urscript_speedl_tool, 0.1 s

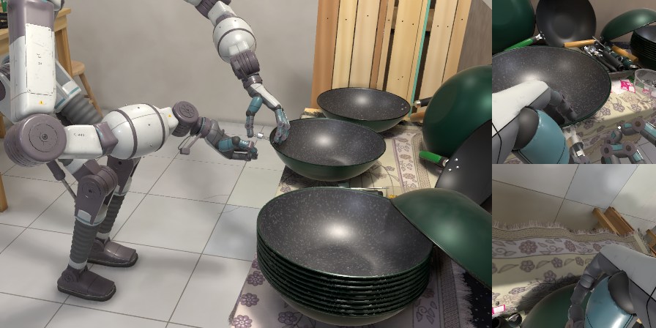R 48 708 1452, 96 1 -28, 18 74 65, 0, tips 24 46 133, 28 68 136, 9 56 79. L 57 695 1551, -25 81 -53, -95 -10 29, 69, tips 27 -29 153, 32 -116 154, 6 -121 154. Base. Camera 1347, 1 46 89, 100 -2 0

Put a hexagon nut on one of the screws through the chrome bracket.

speedl(in_tool([-0.033, 0.084, -0.011, 0.26, -0.58, -0.28]), a=5) # right
rq_move(255) # right
set_thumb([0.000, 0.000, 0.000]) # right
set_index([0.000, 0.000, 0.000]) # right
set_middle([0.000, 0.000, 0.000]) # right
speedl(in_tool([0.000, 0.000, 0.000, 0.00, 0.00, 0.00]), a=5) # left
rq_move(140) # left
set_thumb([0.000, 0.000, 0.000]) # left
set_index([-0.010, 0.007, 0.007]) # left
set_middle([0.000, 0.000, 0.000]) # left
set_base([0.000, 0.000, 0.00])
